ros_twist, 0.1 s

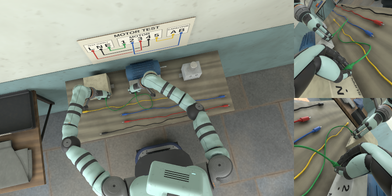R 548 72 68, 2 0 -100, 4 100 0, 5, tips 15 33 103, 18 50 104, 4 51 105. L 547 256 66, -2 0 -100, -2 100 0, 7, tips 15 -31 103, 18 -50 105, 3 -51 104. Base. Camera 196 33 1485, 21 -1 -98, -20 -98 -3

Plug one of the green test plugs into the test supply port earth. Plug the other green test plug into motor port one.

right_twist: {linear: {x: -0.006, y: 0.004, z: 0.002}, angular: {x: 0.00, y: 0.00, z: 0.00}}
right_gripper: {position: 0.007}
right_thumb: {thumb_x: 0.006, thumb_y: -0.010, thumb_z: 0.001}
right_index: {index_x: 0.001, index_y: 0.017, index_z: 0.000}
right_middle: {middle_x: 0.000, middle_y: 0.015, middle_z: 0.000}
left_twist: {linear: {x: -0.005, y: 0.001, z: 0.002}, angular: {x: 0.00, y: 0.00, z: 0.00}}
left_gripper: {position: 0.009}
left_thumb: {thumb_x: 0.000, thumb_y: 0.000, thumb_z: 0.000}
left_index: {index_x: -0.001, index_y: -0.011, index_z: 0.000}
left_middle: {middle_x: 0.000, middle_y: -0.010, middle_z: 0.000}
cmd_vel: {linear: {x: 0.000, y: 0.000}, angular: {z: 0.00}}
